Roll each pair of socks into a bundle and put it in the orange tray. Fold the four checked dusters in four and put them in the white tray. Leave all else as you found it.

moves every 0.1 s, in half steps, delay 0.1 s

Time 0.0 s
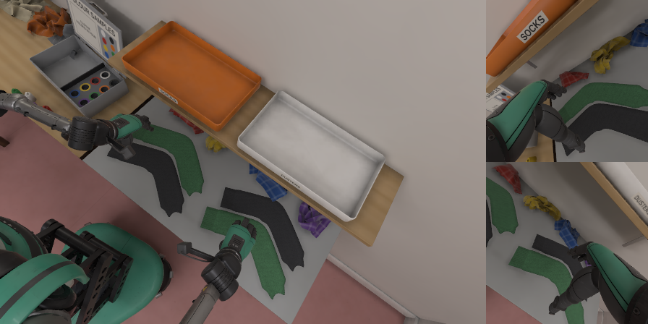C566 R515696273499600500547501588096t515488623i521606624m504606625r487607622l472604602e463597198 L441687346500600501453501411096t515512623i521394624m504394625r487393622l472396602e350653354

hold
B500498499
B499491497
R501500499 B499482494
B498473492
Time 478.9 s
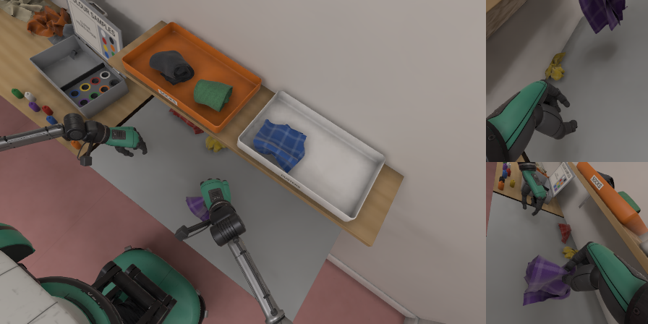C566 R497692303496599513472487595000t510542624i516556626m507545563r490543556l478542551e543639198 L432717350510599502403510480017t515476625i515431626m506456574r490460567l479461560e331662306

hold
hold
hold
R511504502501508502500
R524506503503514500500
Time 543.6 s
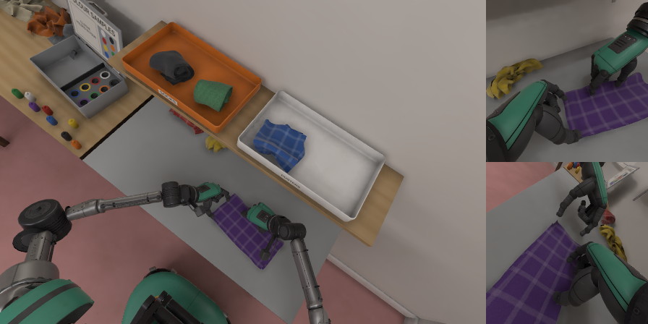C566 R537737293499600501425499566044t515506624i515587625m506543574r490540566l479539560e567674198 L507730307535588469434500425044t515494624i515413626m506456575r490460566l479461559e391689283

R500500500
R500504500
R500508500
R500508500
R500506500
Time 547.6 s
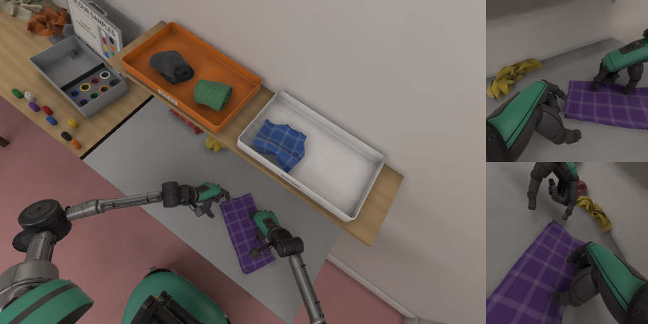C566 R539740290488599497466499594044t516506624i515587625m506543574r490540566l479539560e572675189 L507730306535588469434500425044t515494624i515413626m506456575r490460566l479461559e391689283

hold
hold
hold
R499506496497510502500t502500500
R501506492495520506500
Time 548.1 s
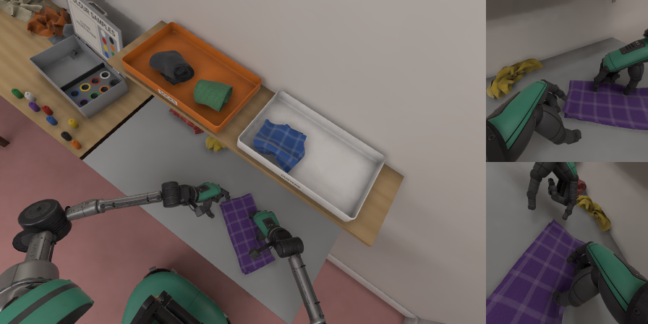C566 R539740289488599496466499594044t516506624i515587625m506543574r490540566l479539560e572675189 L507730307535588469434500425044t515494624i515413626m506456575r490460566l479461559e391689283

R503504491496526508500
R505506489496528508500
R505506489497528509500t499500501
R502506489498526511500t498500500i499498500
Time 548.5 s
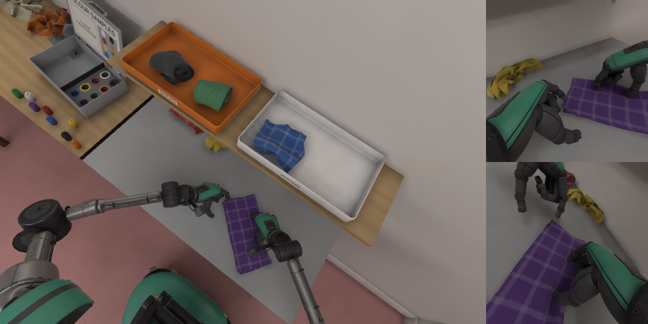C566 R539740288482598496483501599045t517506624i515589625m506543574r490540566l479539560e573675186 L507730306535588469434500425044t515494624i515413626m506456575r490460566l479461559e391689283

R502506489498528511500t498500500
R502506489497528509500t498500500i499497501
R501506487500528510500
R501508487500528510500
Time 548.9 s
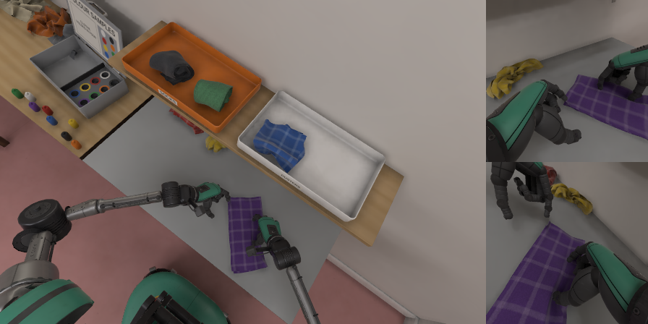C566 R539740286474596500503501600044t515506624i515588625m506543574r490540566l479539560e574676182 L507730306535588469434500425044t515494624i515413626m506456575r490460566l479461559e391689283

R501508487500528510500t500503500i500496500
R501508487501528512500t501511500i501488500m500500498r500500498l500500498
R499508488501528512500t501521498i501479498m500500497r500500497l501500497
R498508490501526512500t502522497i502478497m500500497r500500497
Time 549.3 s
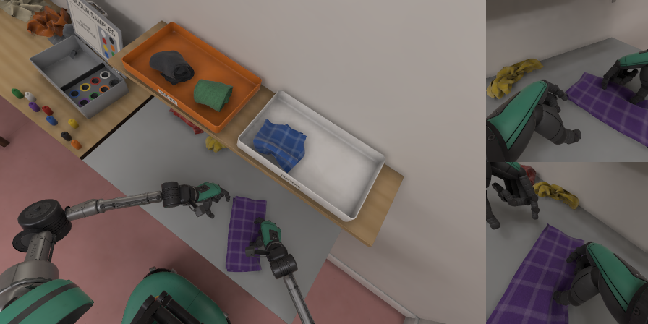C566 R539740284467594508523500597040t515509625i515585626m506543574r490540566l479539559e574678177 L507730306535588469434500425044t515494624i515413626m506456575r490460566l479461559e391689283

R496508488502526510500t501516497i501485497m500500497r500500497l501501497
R496504488504528512500t500507499i500494499m500500497r500500497
R498504490505528511500t499500501i499500501m500500497r500500497l500500498
R498504490504526509500i499502501m500500497r500500497l500500498
